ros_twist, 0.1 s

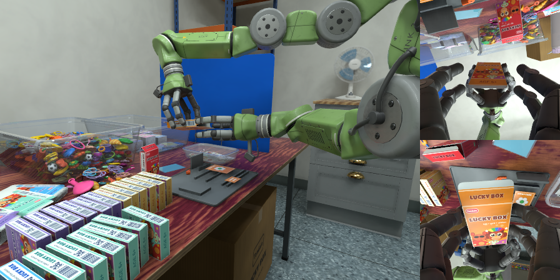R 562 18 164, -37 13 -92, 4 -99 -16, 58, tips 18 -37 147, 18 37 146, -18 36 147, -18 -38 147. L 479 18 151, 99 7 -14, -4 97 24, 77, tips 19 46 147, 18 -47 147, -18 -47 147, -18 47 146. Base. Camera 98 622 269, 52 -83 -20, -85 -53 1

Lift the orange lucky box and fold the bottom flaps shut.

right_twist: {linear: {x: 0.000, y: 0.000, z: 0.000}, angular: {x: 0.00, y: 0.00, z: 0.00}}
right_gripper: {position: 0.044}
right_thumb: {thumb_x: 0.000, thumb_y: 0.000, thumb_z: 0.000}
right_index: {index_x: 0.000, index_y: 0.000, index_z: 0.000}
right_middle: {middle_x: 0.000, middle_y: 0.000, middle_z: 0.000}
right_ring: {ring_x: 0.000, ring_y: 0.000, ring_z: 0.000}
left_twist: {linear: {x: 0.059, y: 0.003, z: -0.007}, angular: {x: 0.00, y: 0.00, z: 0.00}}
left_gripper: {position: 0.077}
left_thumb: {thumb_x: 0.000, thumb_y: 0.000, thumb_z: 0.000}
left_index: {index_x: 0.000, index_y: 0.000, index_z: 0.000}
left_middle: {middle_x: 0.000, middle_y: 0.000, middle_z: 0.000}
left_ring: {ring_x: 0.000, ring_y: 0.000, ring_z: 0.000}
cmd_vel: {linear: {x: 0.000, y: 0.000}, angular: {z: 0.00}}
